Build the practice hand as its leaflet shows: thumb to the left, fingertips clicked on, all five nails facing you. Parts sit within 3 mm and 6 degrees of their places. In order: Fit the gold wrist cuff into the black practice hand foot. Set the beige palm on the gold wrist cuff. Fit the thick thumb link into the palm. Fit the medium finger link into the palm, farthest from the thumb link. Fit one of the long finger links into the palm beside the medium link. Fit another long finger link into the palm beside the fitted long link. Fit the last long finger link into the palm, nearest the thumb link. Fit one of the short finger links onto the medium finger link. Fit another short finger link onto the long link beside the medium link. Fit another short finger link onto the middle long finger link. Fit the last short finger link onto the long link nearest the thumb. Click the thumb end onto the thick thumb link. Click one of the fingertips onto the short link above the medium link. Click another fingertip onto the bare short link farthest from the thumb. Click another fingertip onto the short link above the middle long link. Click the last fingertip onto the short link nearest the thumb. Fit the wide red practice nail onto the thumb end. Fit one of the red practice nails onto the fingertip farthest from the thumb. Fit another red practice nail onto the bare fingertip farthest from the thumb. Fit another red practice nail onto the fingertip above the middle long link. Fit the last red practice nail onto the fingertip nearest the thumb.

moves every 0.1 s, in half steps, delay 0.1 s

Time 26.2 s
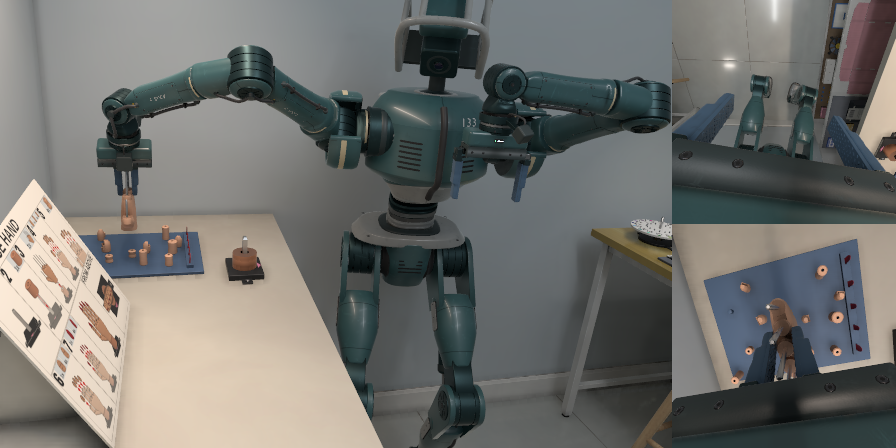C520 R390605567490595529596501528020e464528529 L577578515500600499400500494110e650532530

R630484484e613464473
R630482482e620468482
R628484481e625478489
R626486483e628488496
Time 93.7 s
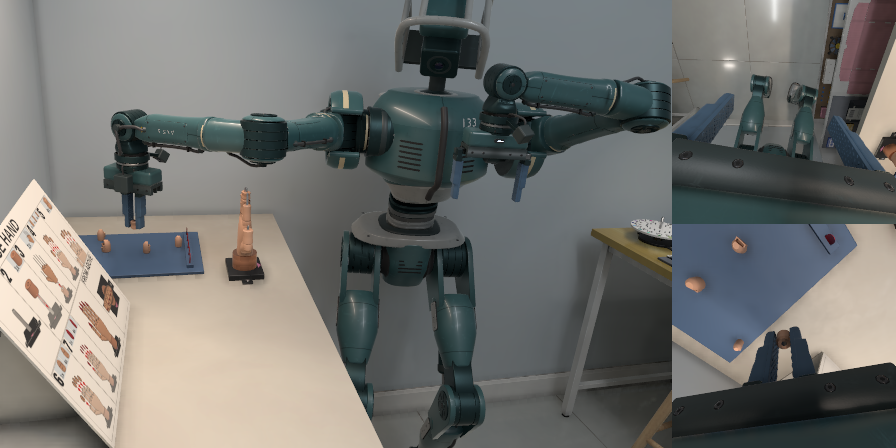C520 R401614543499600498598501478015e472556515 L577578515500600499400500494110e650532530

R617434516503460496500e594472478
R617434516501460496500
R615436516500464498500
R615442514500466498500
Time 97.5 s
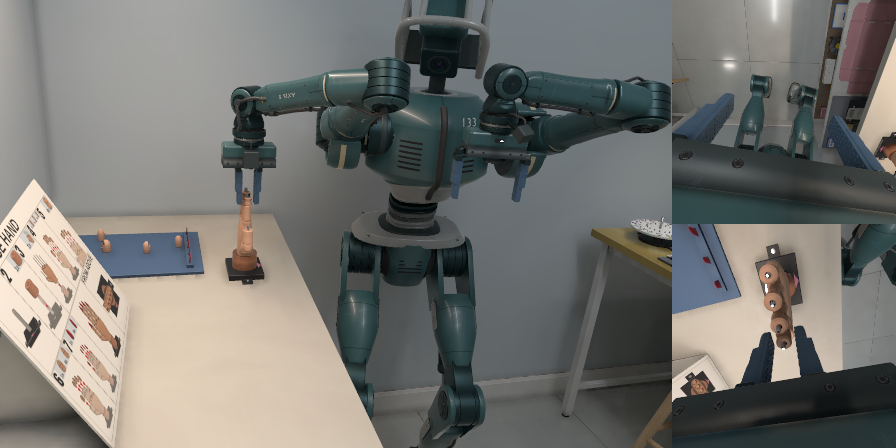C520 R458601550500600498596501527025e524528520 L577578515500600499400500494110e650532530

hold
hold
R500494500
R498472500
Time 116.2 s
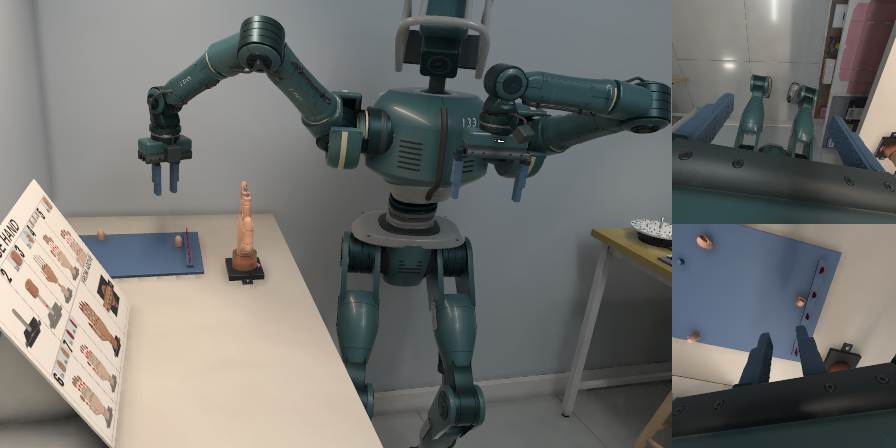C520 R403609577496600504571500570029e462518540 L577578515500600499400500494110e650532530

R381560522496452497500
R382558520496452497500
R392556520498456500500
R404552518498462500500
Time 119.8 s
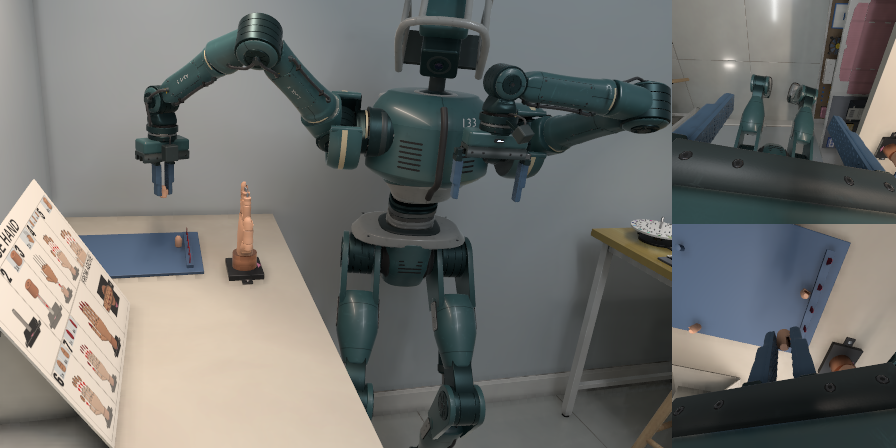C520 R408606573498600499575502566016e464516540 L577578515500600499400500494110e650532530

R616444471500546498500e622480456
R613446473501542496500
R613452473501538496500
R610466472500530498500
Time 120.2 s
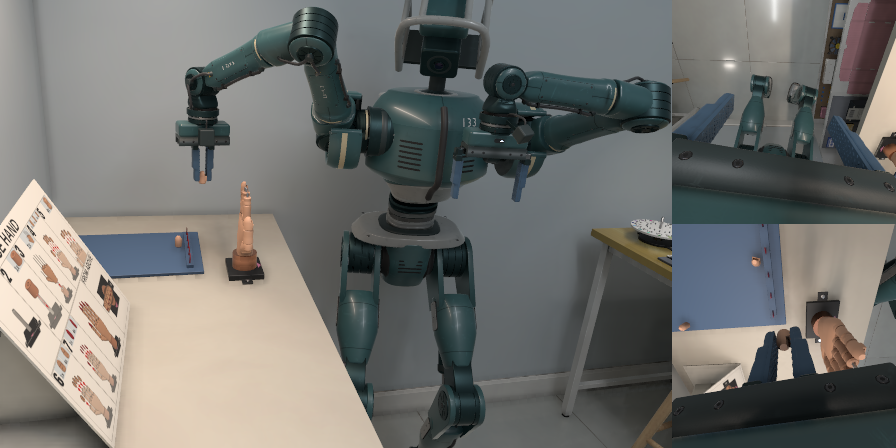C520 R432594567498600500592502539016e490511530 L577578515500600499400500494110e650532530

R603478474500522498500
R584492481e596518495
R561500487e568512503
R531504493
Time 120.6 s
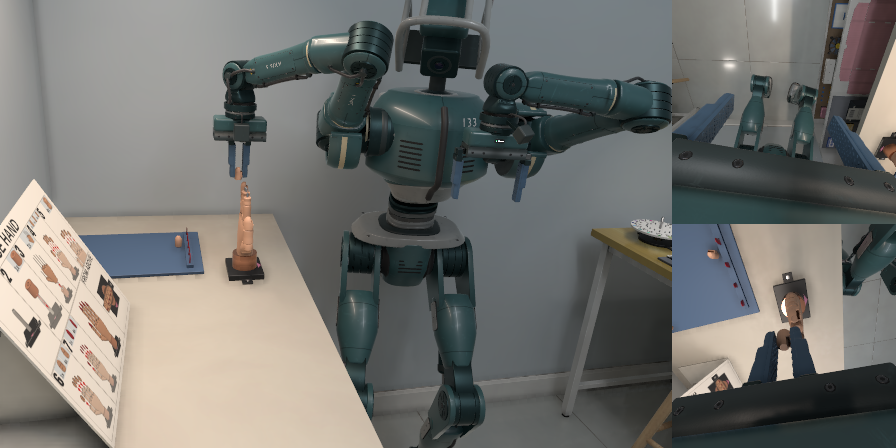C520 R452590562499600500596502527016e515515526 L577578515500600499400500494110e650532530

hold
hold
hold
R500500500
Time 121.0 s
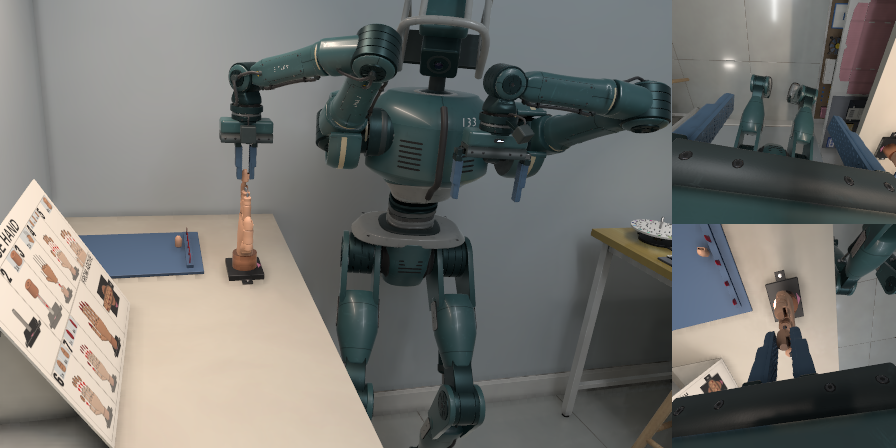C520 R454590561499600500596501527016e519516526 L577578515500600499400500494110e650532530

R500504500
R500508500
R500510500502500500500
R500510500
R500510498502500502500
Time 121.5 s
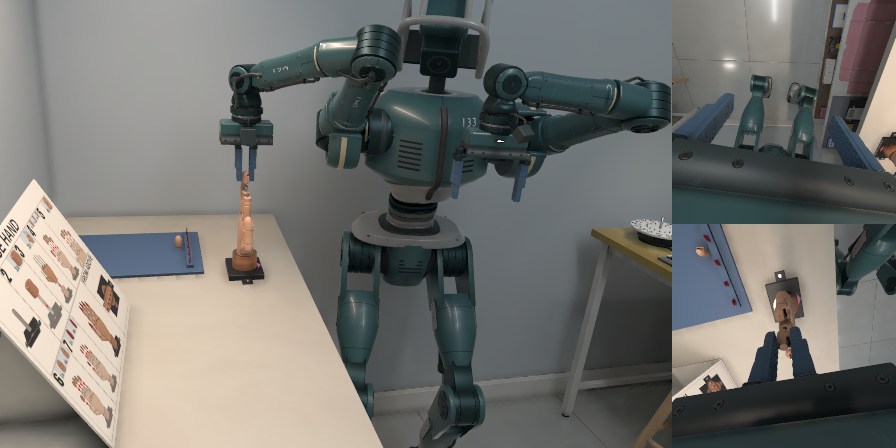C520 R454591561499600500596501527016e519517526 L577578515500600499400500494110e650532530

R500510500
R500510500
R500510500
R500512500
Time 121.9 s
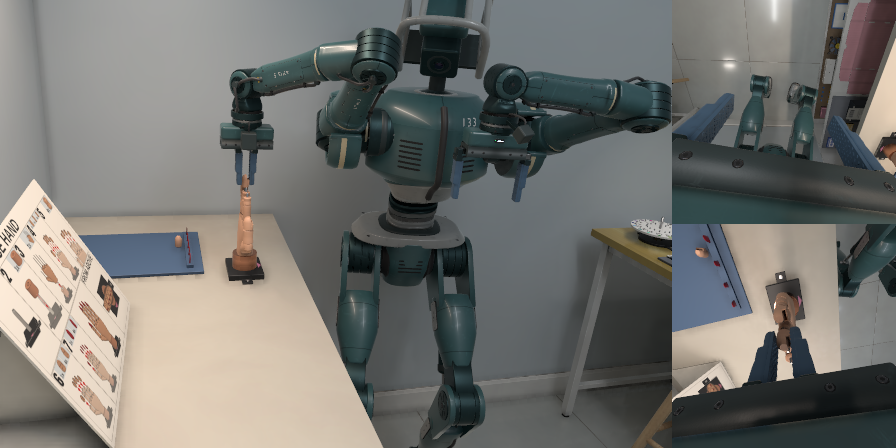C520 R455594561498600501596501527016e519518525 L577578515500600499400500494110e650532530

R500514500
R500516500
R500518500
R500520500
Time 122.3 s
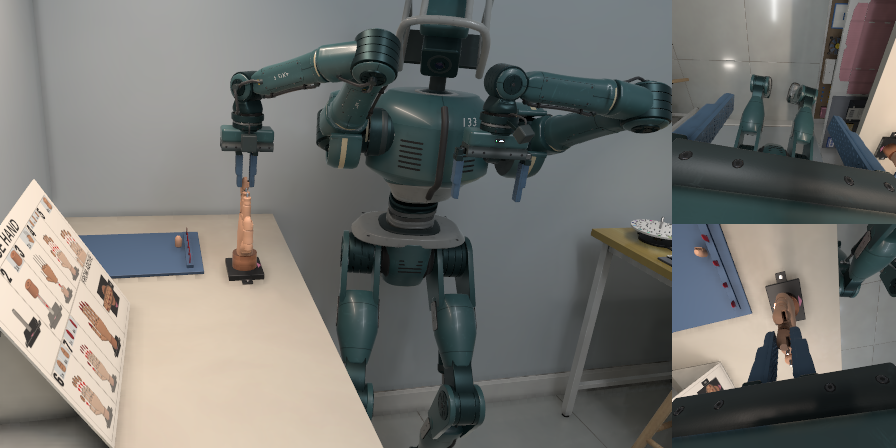C520 R455595561498600501596502527016e519518525 L577578515500600499400500494110e650532530

R500500500
hold
hold
hold
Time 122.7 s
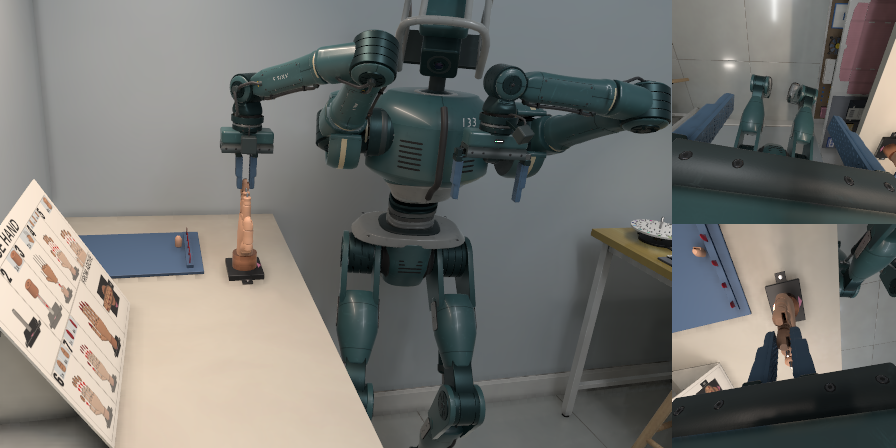C520 R455596561498600501596501527016e518519524 L577578515500600499400500494110e650532530

hold
hold
R500500500500500500510
hold
hold
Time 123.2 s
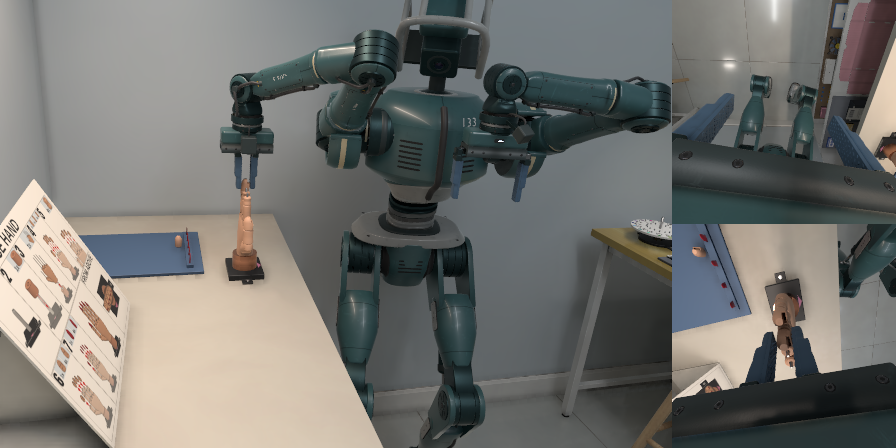C520 R455596561498600501596501527024e518519524 L577578515500600499400500494110e650532530

hold
hold
R498482500
R496458499
R481454495
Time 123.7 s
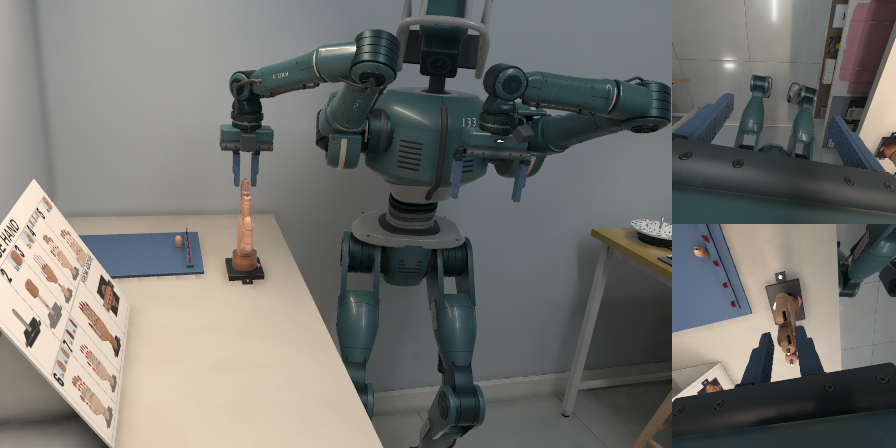C520 R454593561498600501596501527026e519518525 L577578515500600499400500494110e650532530

R457468487500500500503
R432490479500482498500
R415510475500456498500e422476508
R411526476500428500500e414470519
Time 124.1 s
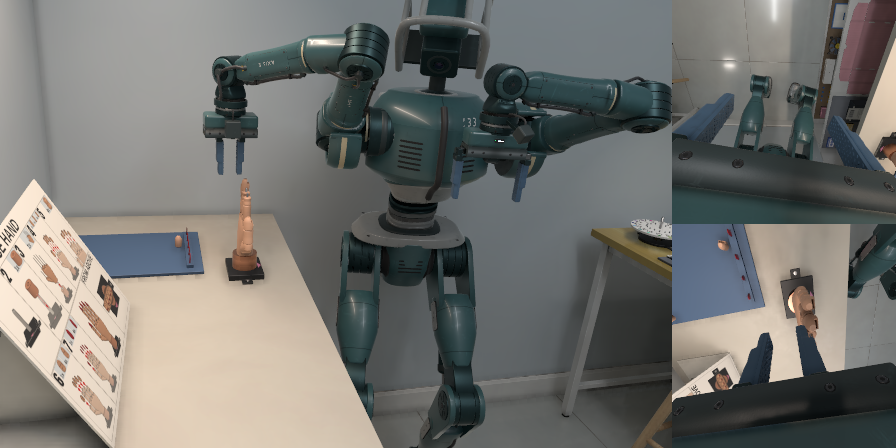C520 R444588558499600501593500536029e513516525 L577578515500600499400500494110e650532530

R413536476498408502500e415470525
R419542477498398502500e416474532
R424542478500396500500e418480536
R428542479500396500500e418486536
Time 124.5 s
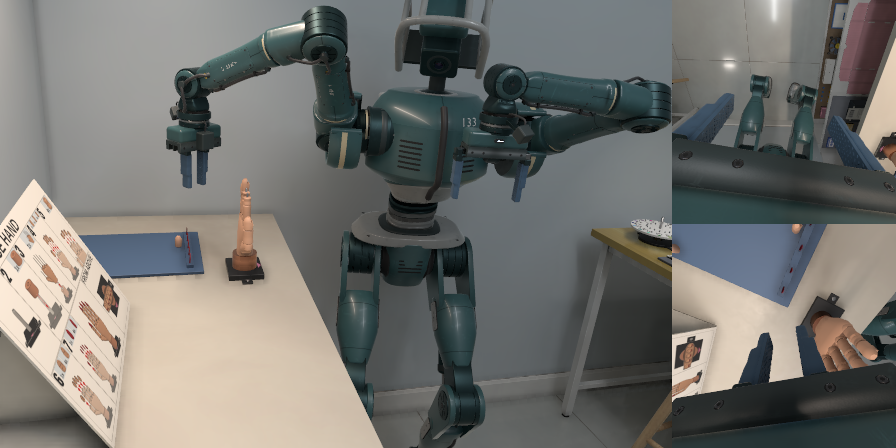C520 R426595553499600500552501586029e495510530 L577578515500600499400500494110e650532530

R426542478500394502500e417492538
R426542478500394502500e417498540
R428542479500394500500
R428542479500394500500
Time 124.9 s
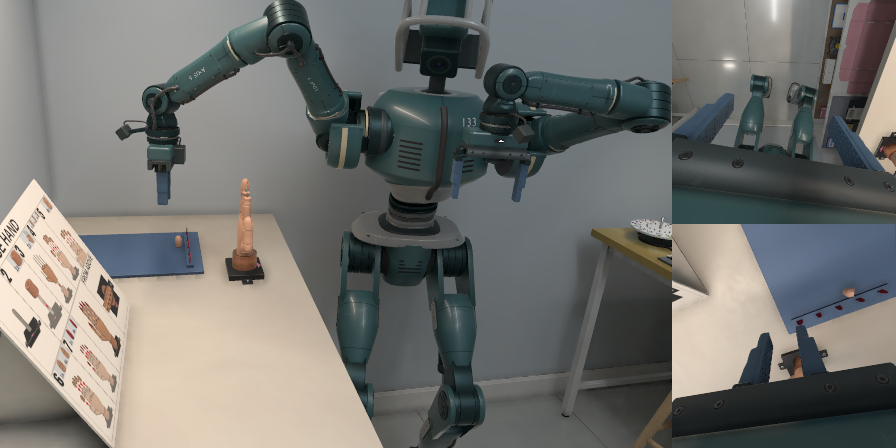C520 R411604549499600499478501598029e477509538 L577578515500600499400500494110e650532530

R426544478500396500500
R426542478500396500500
R428542479498396500500
R428542479498396502500
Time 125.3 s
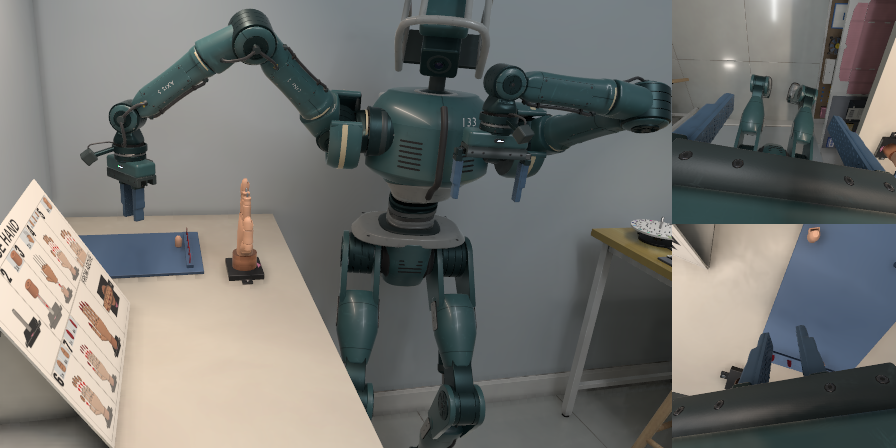C520 R395613544500600499416501554029e459514546 L577578515500600499400500494110e650532530

R428542479500396502500
R428542479500396502500
R428542481500398500500
R434540482500406500500
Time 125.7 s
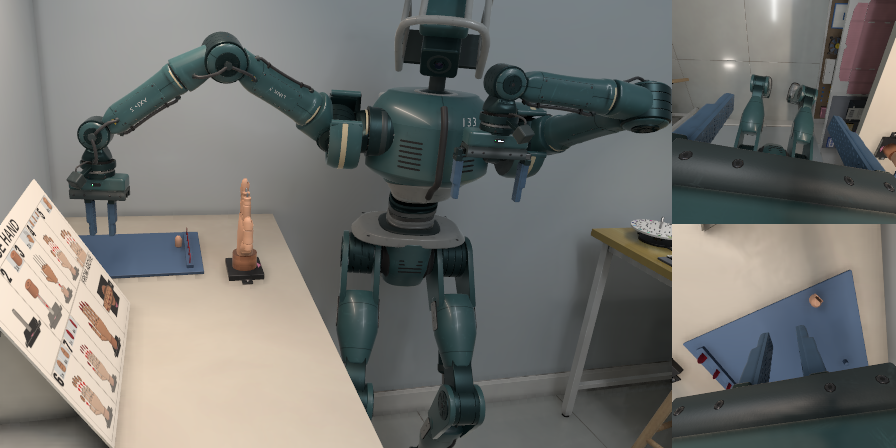C520 R380622540500600499402500481029e444525553 L577578515500600499400500494110e650532530

R444538483500418502500
R461532488500442502500
R479528495500468502500
R490520498
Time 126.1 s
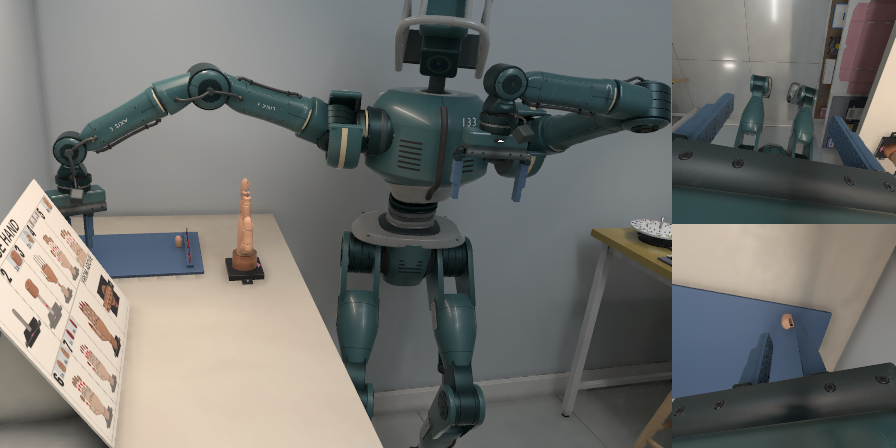C520 R370630537500600499424500435029e435541558 L577578515500600499400500494110e650532530

hold
R500502500500500500500
hold
hold
R500514498
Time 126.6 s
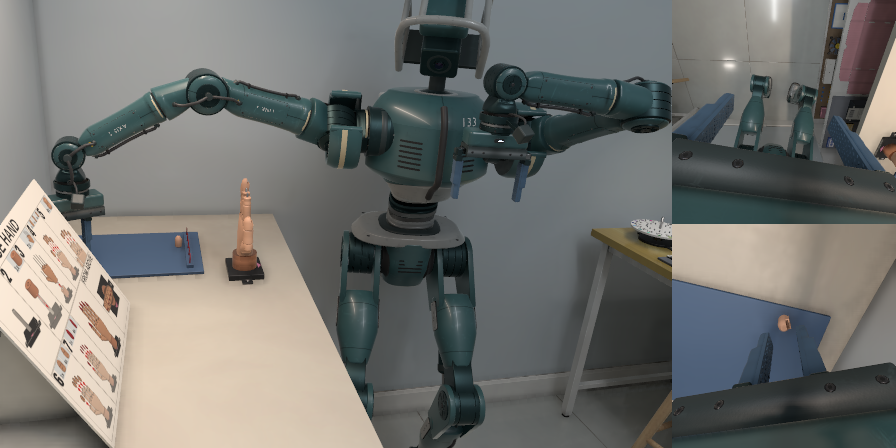C520 R369632537500600499426499432029e434544559 L577578515500600499400500494110e650532530

R500534498
R500546500
R500546500
R500532500
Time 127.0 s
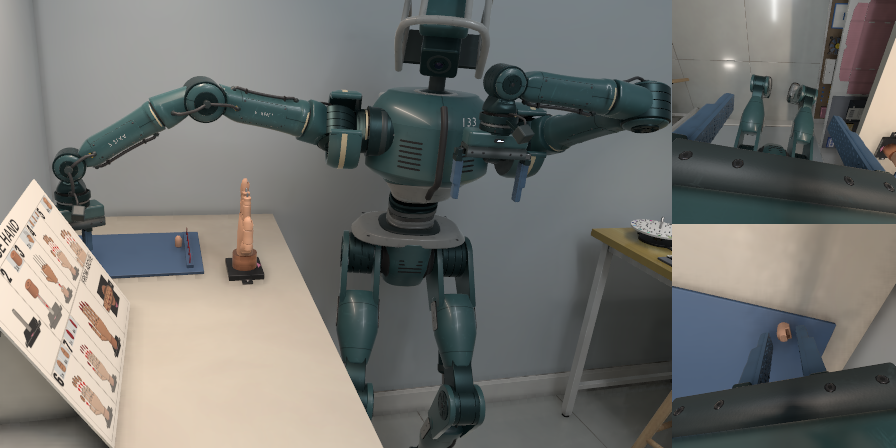C520 R369639537500600499426499433029e433548558 L577578515500600499400500494110e650532530

hold
R500502500
R500500500498500500471
hold
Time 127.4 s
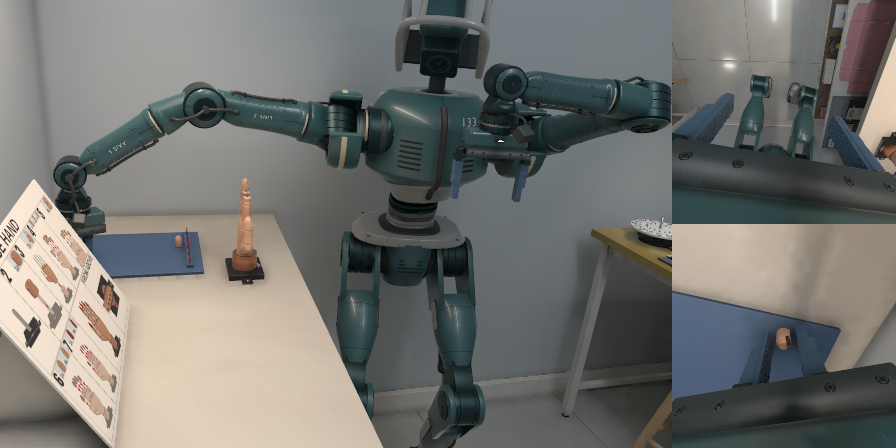C520 R369642537500600499426499433029e432551558 L577578515500600499400500494110e650532530

hold
hold
hold
hold
R500474500
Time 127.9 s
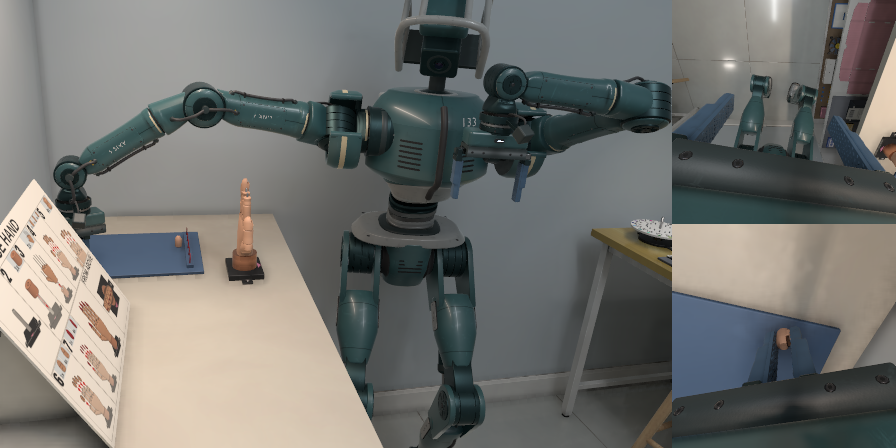C520 R369642537500600498426499433016e432551559 L577578515500600499400500494110e650532530

R502446498500502500500
R516428500500520500500
R533426507502544500500
R553436512502574500500
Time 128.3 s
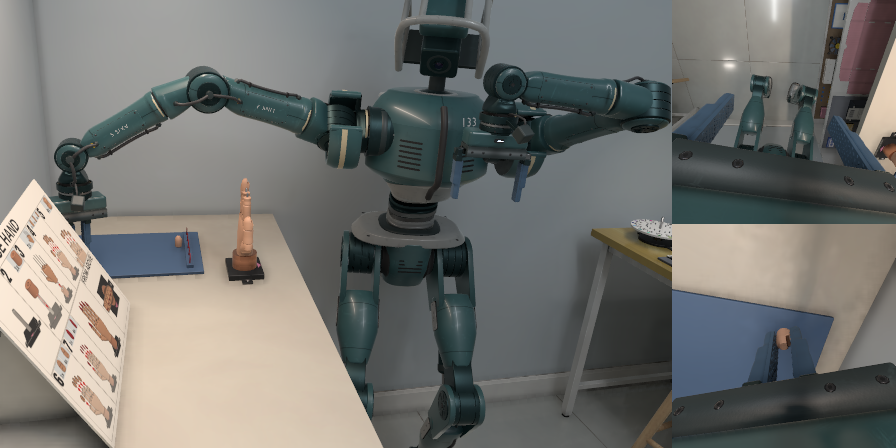C520 R372631537500600498420499440016e434543558 L577578515500600499400500494110e650532530

R568448517500598498500
R576456518500606498500
R576458518500608498500
R576458516500608498500
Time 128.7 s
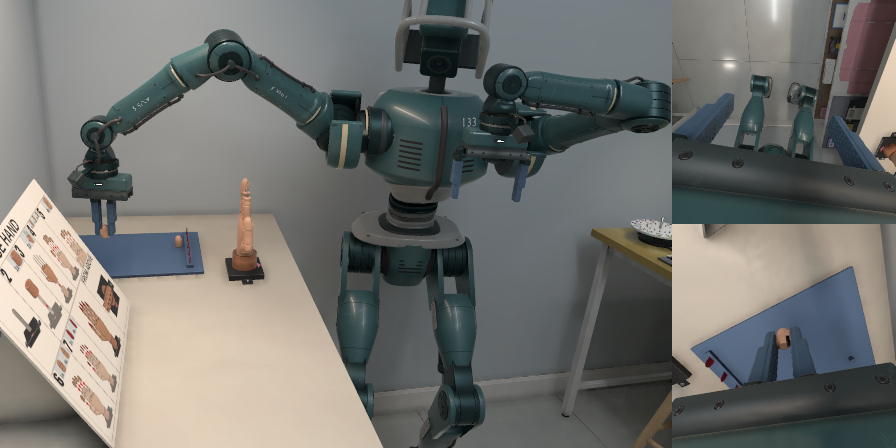C520 R386620540499600498400500506016e446524552 L577578515500600499400500494110e650532530

R578458516500608498500
R578458516502608498500
R578458518502610498500
R576460516500608498500
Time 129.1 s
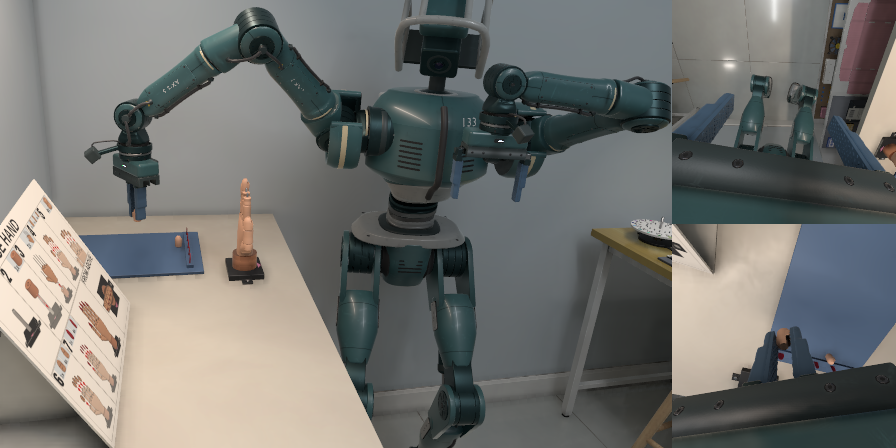C520 R402610544499600499435500576016e462513544 L577578515500600499400500494110e650532530

R576460516500608498500
R578458516500608498500
R578458516502608498500e589500463
R576458516502608498500e588506467
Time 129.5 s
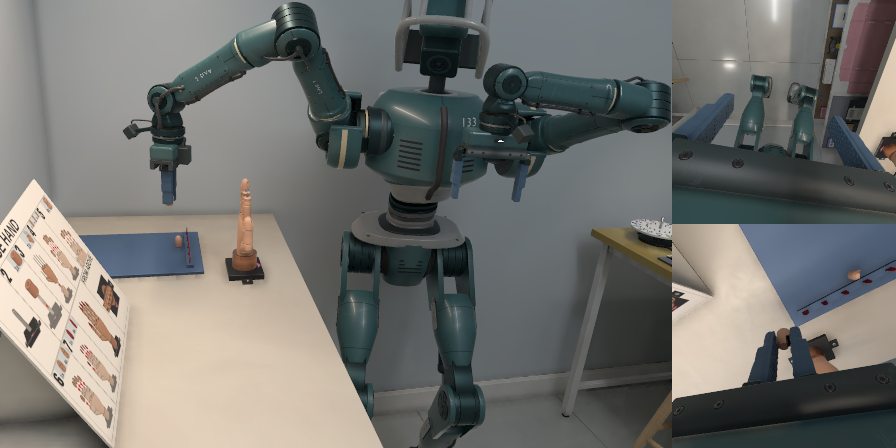C520 R418601547499600499509501600016e481510535 L577578515500600499400500494110e650532530

R576458518500610498500
R582458519500608498500
R586462517500604498500
R592470518500588498500e594524482
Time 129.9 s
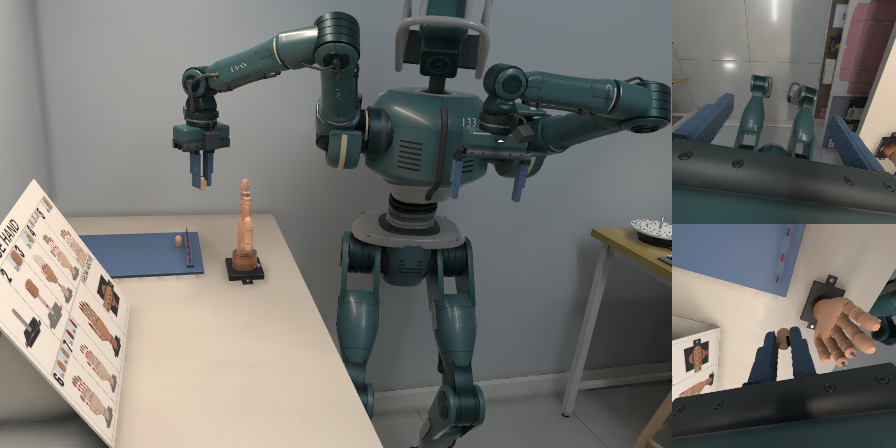C520 R435592551499600499578501563016e500512528 L577578515500600499400500494110e650532530

R594478521500568498500e592520494
R584490519501538496500e579516502
R566500516e562512506
R535504509502500498500e534506505
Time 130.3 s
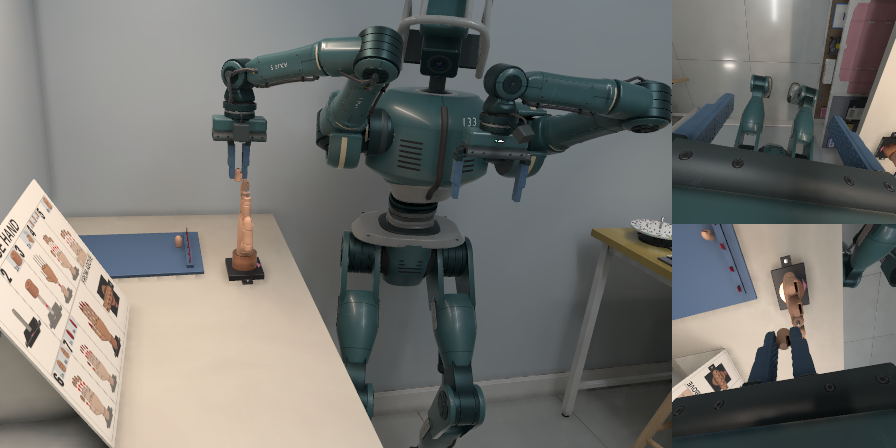C520 R453588555499600498597501526016e520517526 L577578515500600499400500494110e650531530

R512502504
hold
hold
hold
R500504500
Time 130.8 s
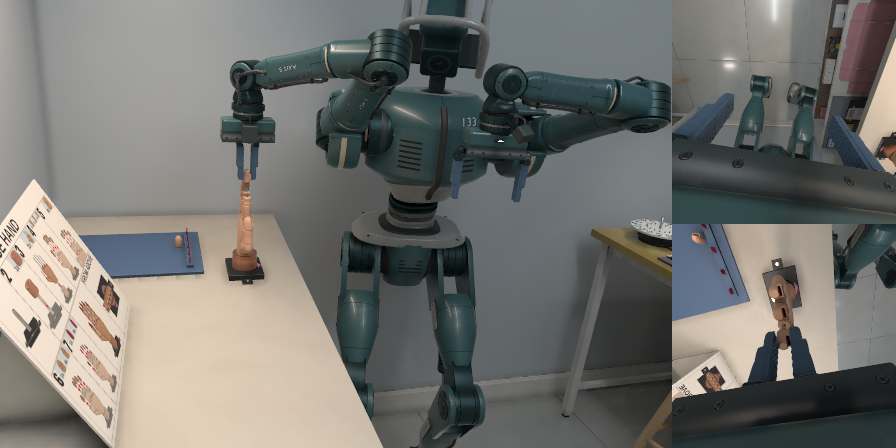C520 R456589555500600499596501527016e524518527 L577578515500600499400500494110e650531530

R500508500502500500500
R500510500
R500510500502500500500
R500512500
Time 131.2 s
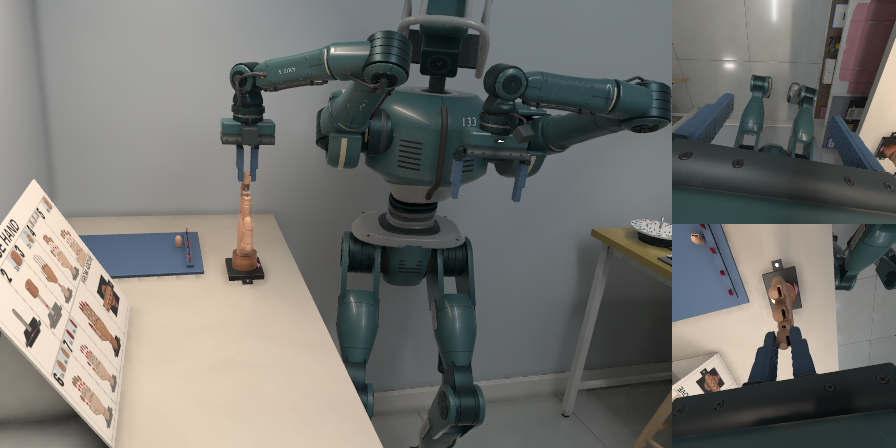C520 R456590555500600500596500527016e524519526 L577578515500600499400500494110e650531530

R498512500
R498510500
R500510500
R500510500
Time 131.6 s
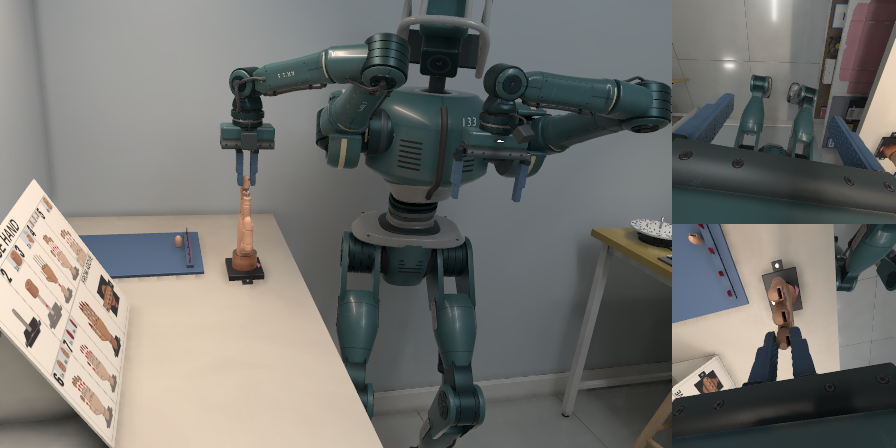C520 R456592555500600501596500527016e523520525 L577578515500600499400500494110e650531530

R500512500
R500516500
R500518500
R500520500
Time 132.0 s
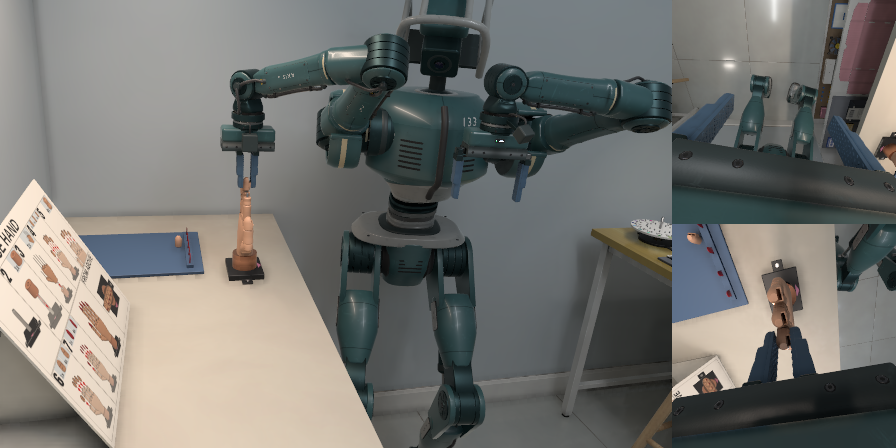C520 R456593555499600500596501527016e523520525 L577578515500600499400500494110e650531530

R500516500
R500500500
hold
hold
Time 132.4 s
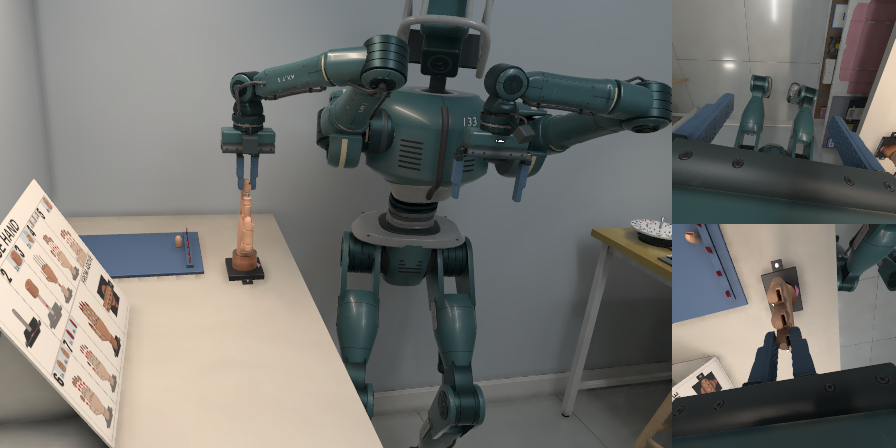C520 R456594555499600500596500527016e523520524 L577578515500600499400500494110e650532530

hold
hold
hold
R500500502502500500510
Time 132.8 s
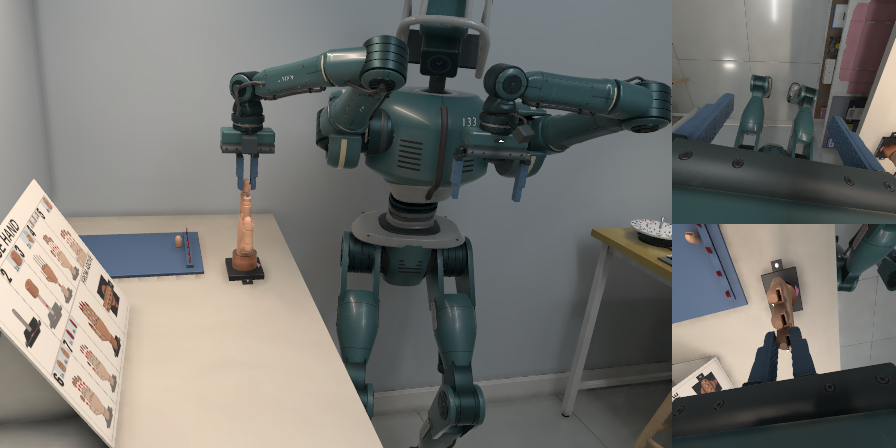C520 R456594555500600500596500527016e523520524 L577578515500600499400500494110e650532530

hold
hold
hold
R500490500
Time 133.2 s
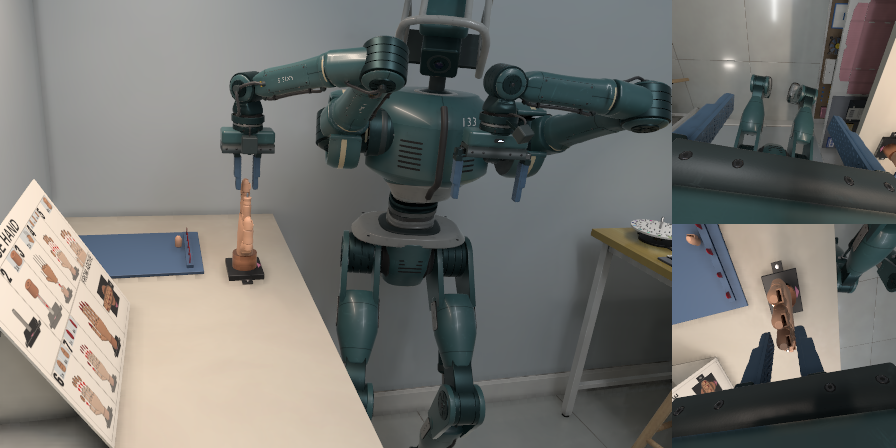C520 R456594555499600501596500527026e523521524 L577578515500600499400500494110e650531530

R498466500
R487454506
R466462521
R444488534498488500503
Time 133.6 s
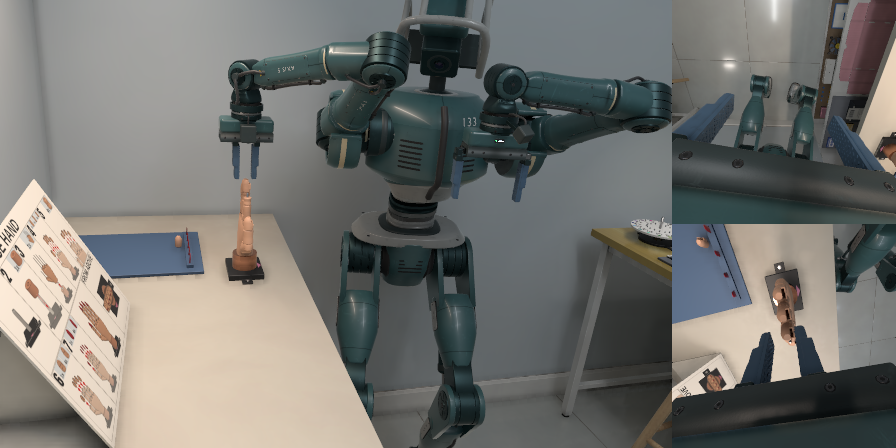C520 R454587556499600501596500527026e524519525 L577578515500600499400500494110e650531530

R424518545498468500500e391452522
R417550550496444497500e369446538
R417576550495418495500e351450558
R420592548493402495500
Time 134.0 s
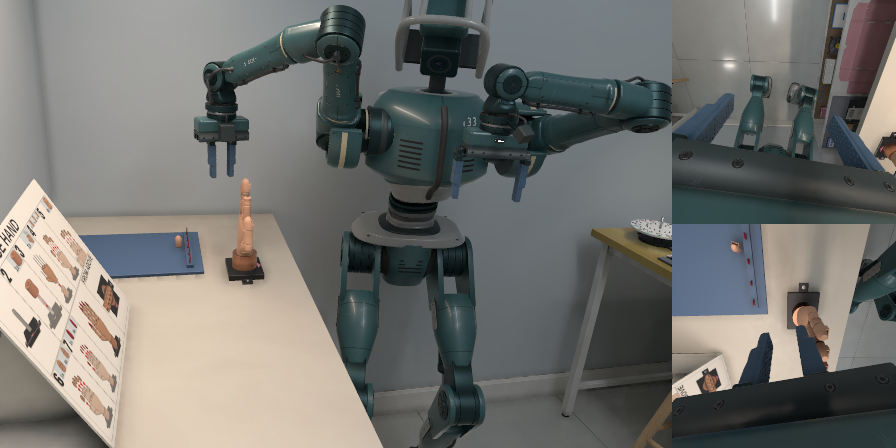C520 R439593566501600499584500554029e502510530 L577578515500600499400500494110e650531530

R422596547495396495500
R424598545495396495500
R427596543497396493500
R431590540499404494500
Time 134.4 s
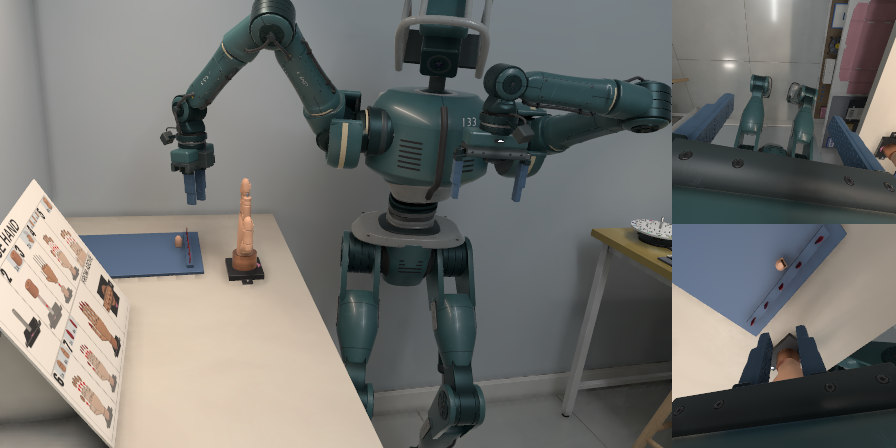C520 R423614576508600498526500597029e469506546 L577578515500600499400500494110e650532530

R440578533499418496500
R458562524500440498500
R476546514500466500500
R489530506500486500500
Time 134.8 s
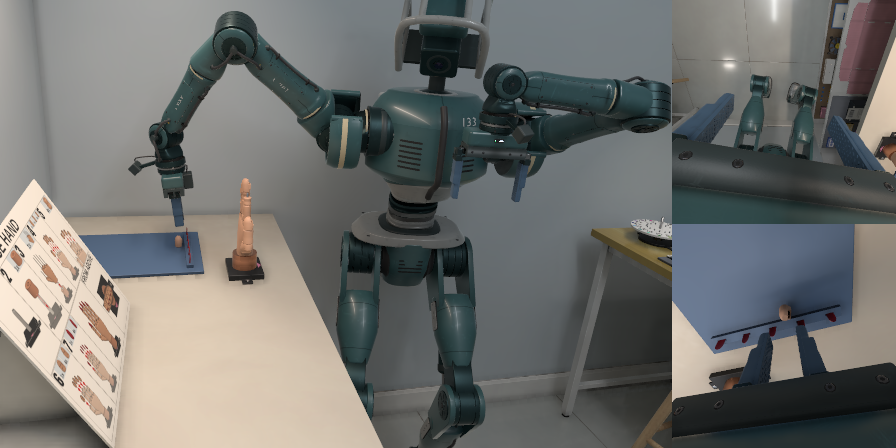C520 R412629582511599502473501596029e449516558 L577578515500600499400500494110e650532530

R496514501
hold
R500498500500500502500
hold
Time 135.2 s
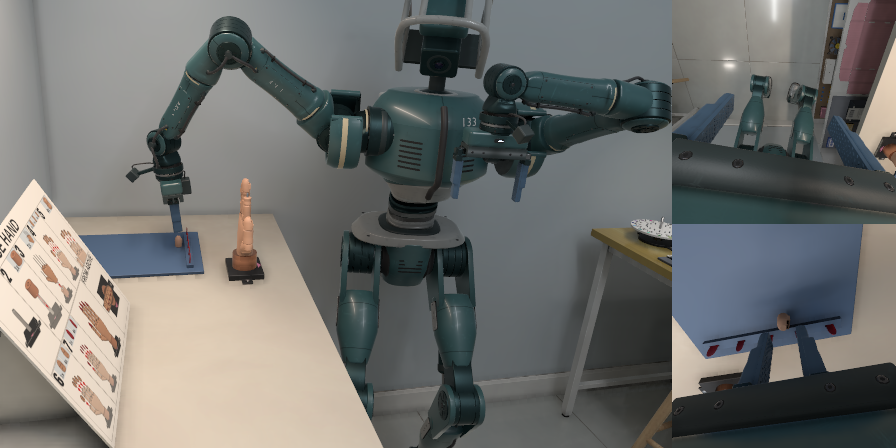C520 R411632583511599503470501595029e447519559 L577578515500600499400500494110e650532530

R500500500
R500510500
R500530500
R500544500502500498500
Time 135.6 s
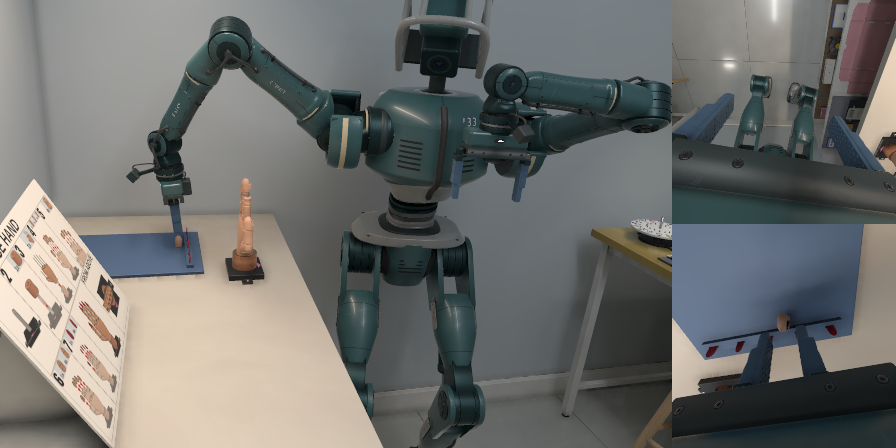C520 R411633583511599503470501595029e446519559 L577578515500600499400500494110e650532530

R500548500
R500538500500500500500
R502520500
R500504500
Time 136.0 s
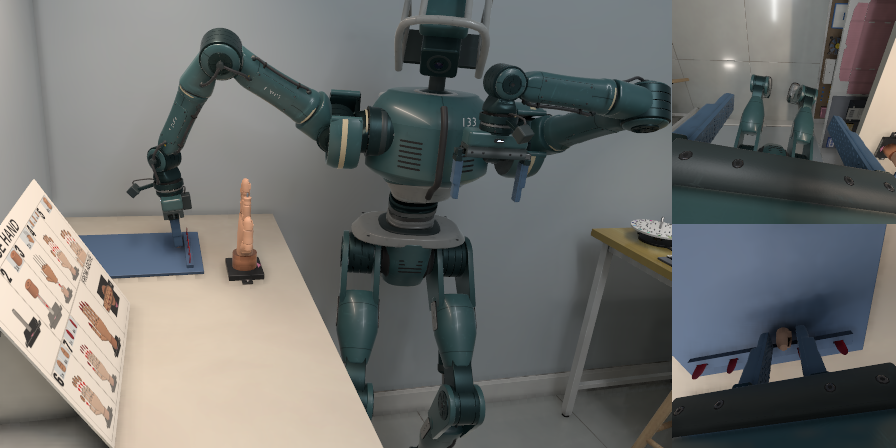C520 R411642583511599503470500595029e442524560 L577578515500600499400500494110e650532530

hold
R500500500500500500471
R500500500
hold
hold
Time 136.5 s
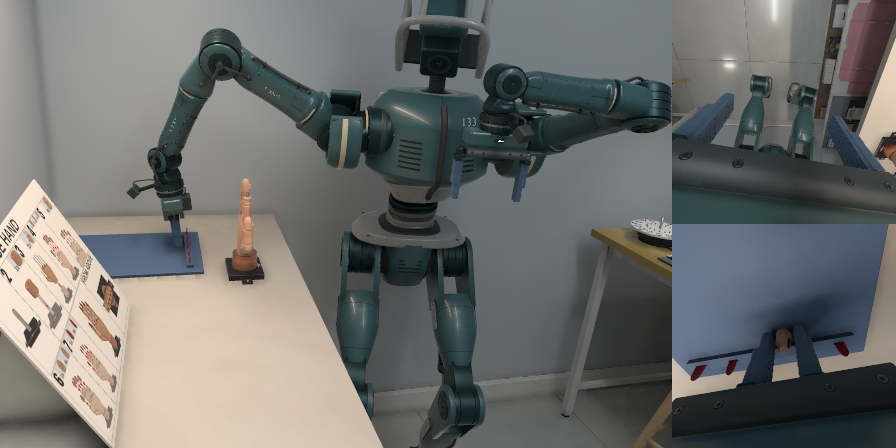C520 R411642583511599503470500595019e441525561 L577578515500600499400500494110e650532530

hold
hold
R500472500
R502444502500502500500
R510420512500512500500
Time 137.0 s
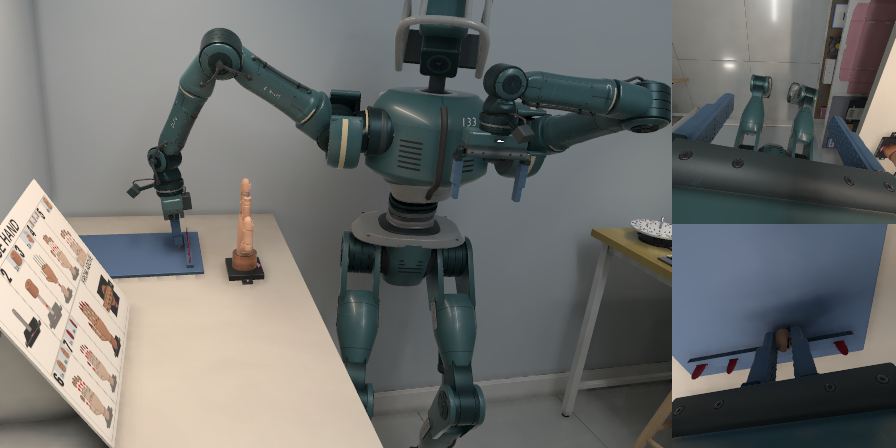C520 R411640583511599503470500595017e442523560 L577578515500600499400500494110e650532530

R522406526500526500500e550452477
R540398545500546500500e554452476
R552396557500562498500
R553398539500570498500
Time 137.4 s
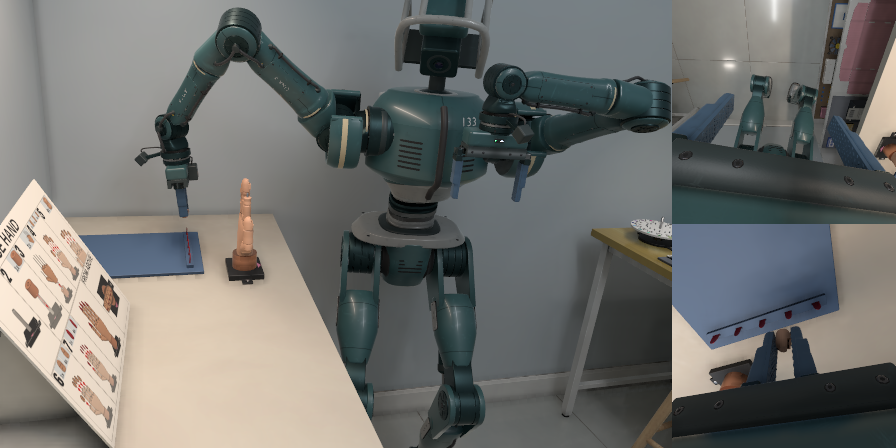C520 R416621588511599501488500599017e453513556 L577578515500600499400500494110e650531530

R544402503500568498500
R528410450500562498500
R512422407500554498500
R504430383500548498500
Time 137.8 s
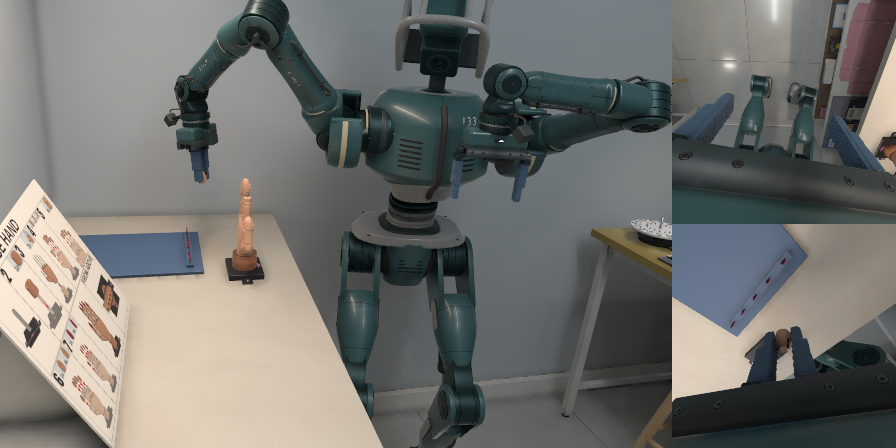C520 R424600589510599495536501593017e467507548 L577578515500600499400500494110e650531530

R501434375500546498500
R500436372500546500500e578520443
R504440373498544500500
R517452387498540500500
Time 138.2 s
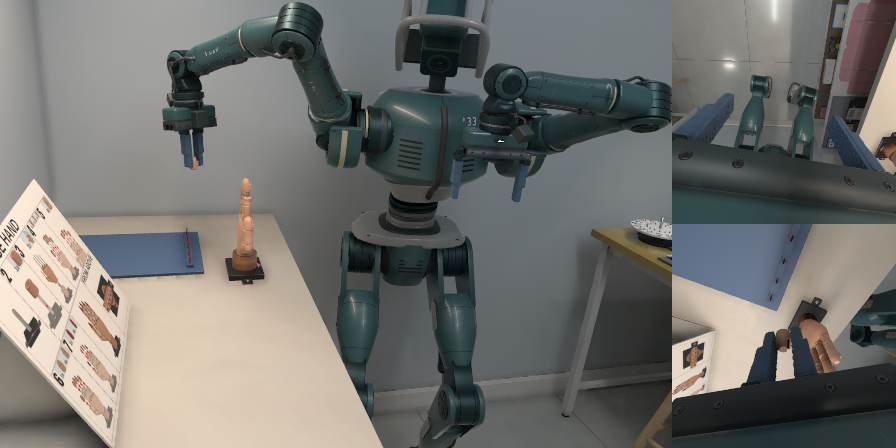C520 R425585564508599492566500575017e484510533 L577578515500600499400500494110e650531530

R538470411498534498500
R568500452500524498500
R593528490500512498500
R603544514500504500500e590512494
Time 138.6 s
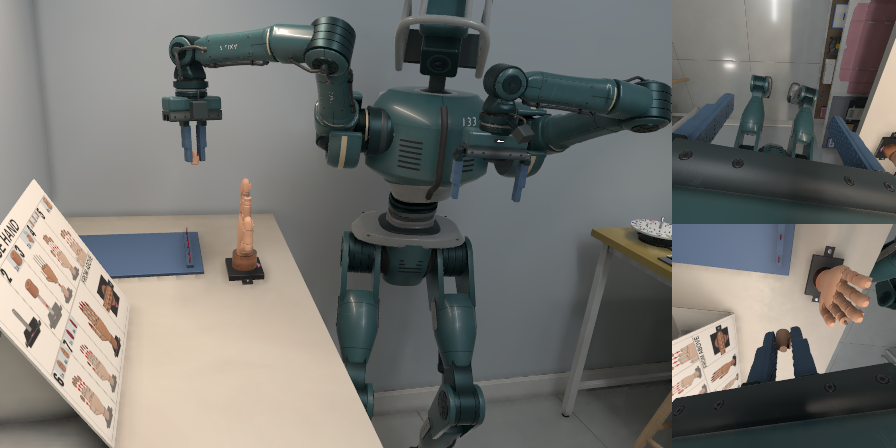C520 R433579545506599490582501557017e500515525 L577578515500600499400500494110e650531530

R600548524500502500500e583510503
R583540525
R562530518
R533516509
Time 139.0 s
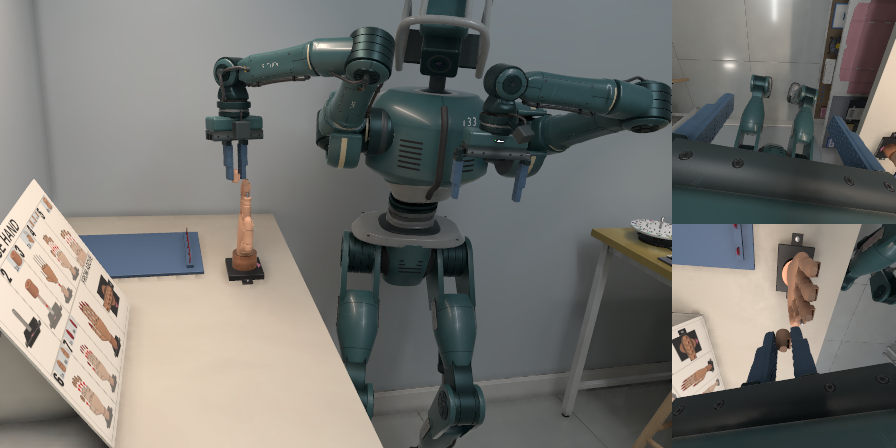C520 R453588549506599489583501555017e518518525 L577578515500600499400500494110e650531530

hold
hold
hold
hold
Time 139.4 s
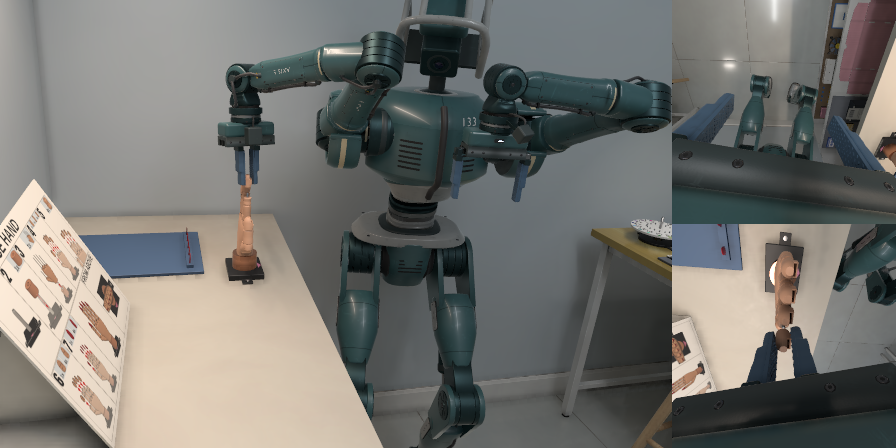C520 R458590550506599490583501555017e521519525 L577578515500600499400500494110e650531530

hold
R500504500
R500508500500498502500
R500512500
R500512500500498502500
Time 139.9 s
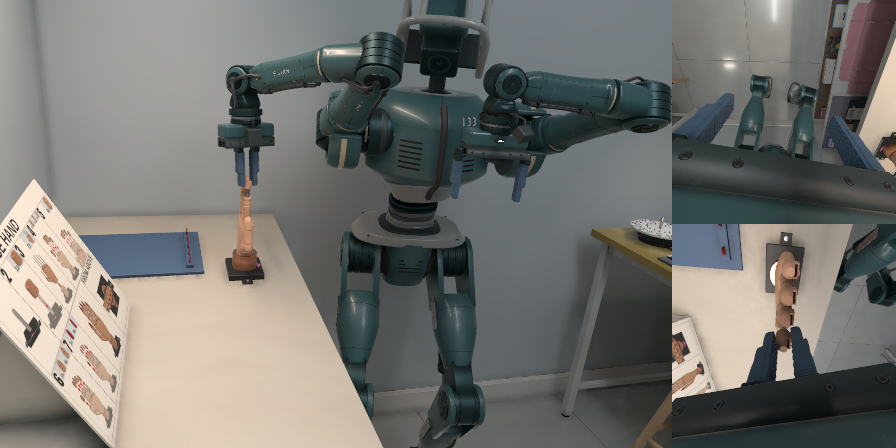C520 R457591550505599490583501556017e521519524 L577578515500600499400500494110e650531530

R500512500
R500510500
R500510500
R500510500
